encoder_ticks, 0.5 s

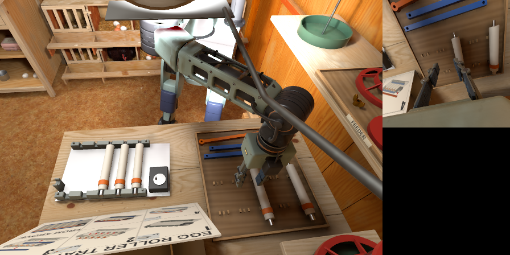R joints 5 85 88 73 -85 90 44, 554 309 93, -1 -1 -100, -40 92 0, 46. Torso joints 431. Base. Camera 871 215 662, -60 -15 -78, -29 96 4
2109,3019,3048,2878,1083,3069,2550,46,431,0,0,2048

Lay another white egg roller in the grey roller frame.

2033,3038,3036,2818,1068,3049,2560,46,431,0,0,2048
